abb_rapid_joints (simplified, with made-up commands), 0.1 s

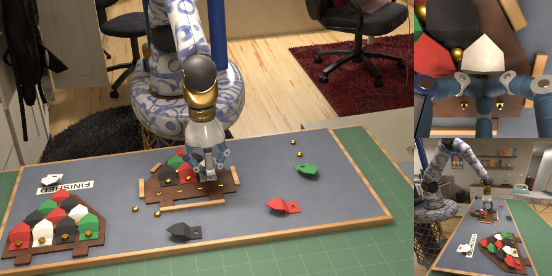R joints 1 31 8 109 -6 41 -51, 500 38 29, 0 0 -100, 49 87 0, 0, tips 0 -4 131, 6 5 131, -6 5 131. Torso joints 529. Base. Camera 1541 -43 707, -87 7 -49, 12 99 -8
MoveAbsJ [1.1,30.7,7.5,108.6,-5.7,40.9,-50.7], v10, fine, tool0;
g_MoveTo 0.0;
Set_thumb [0.0,-4.2,131.1];
Set_index [6.0,4.7,131.0];
Set_middle [-5.6,4.7,131.4];
Set_torso [528.7];
Set_base [0.0,0.0,0.0];

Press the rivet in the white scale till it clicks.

MoveAbsJ [1.1,31.7,7.5,108.5,-5.7,40.2,-50.7], v40, fine, tool0;
g_MoveTo 5.4;
Set_thumb [0.0,8.7,120.9];
Set_index [-10.0,-5.4,115.9];
Set_middle [11.4,-6.3,115.2];
Set_torso [527.8];
Set_base [-0.1,0.0,0.0];
